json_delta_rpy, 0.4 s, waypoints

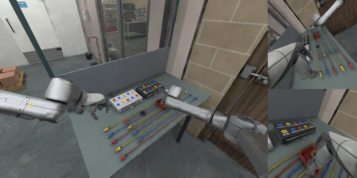R 796 -278 58, 16 27 -95, 88 -48 2, 31, tips 14 18 123, 17 83 123, 7 46 76, -11 43 68. L 515 132 242, 0 0 -100, -71 71 0, 27, tips 14 -21 134, 16 -81 135, 7 -47 80, -11 -44 71. Base. Head -4 37. Camera 143 -6 673, 80 -5 -60, -6 -100 0

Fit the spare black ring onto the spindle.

{"right": {"position": {"x": -79.0, "y": 144.1, "z": -18.9}, "rotation": {"roll": -4.9, "pitch": 2.4, "yaw": 7.7}, "thumb": {"thumb_x": 0.3, "thumb_y": 0.7, "thumb_z": -1.0}, "index": {"index_x": 0.0, "index_y": 0.3, "index_z": -0.1}, "middle": {"middle_x": 0.0, "middle_y": 0.6, "middle_z": 3.4}, "ring": {"ring_x": 0.0, "ring_y": 0.0, "ring_z": 2.0}}, "left": {"position": {"x": 0.5, "y": 0.8, "z": -0.1}, "thumb": {"thumb_x": 0.2, "thumb_y": -0.2, "thumb_z": 0.0}, "index": {"index_x": -0.2, "index_y": -0.1, "index_z": -0.3}, "middle": {"middle_x": 0.0, "middle_y": 0.5, "middle_z": -0.4}, "ring": {"ring_x": 0.0, "ring_y": -0.4, "ring_z": -0.6}}, "base": {"forward": 0.1, "left": -0.1, "turn_left": 0.0}}
